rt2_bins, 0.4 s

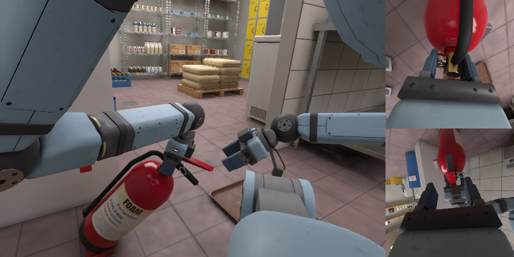R 390 296 427, -13 78 -62, -98 -21 -5, 58. L 349 465 385, -3 35 -94, 98 20 5, 48. Camera -163 219 719, 88 31 -35, 34 -94 4

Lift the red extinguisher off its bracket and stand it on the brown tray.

0 125 139 117 125 127 125 98 128 128 128 128 128 128 152
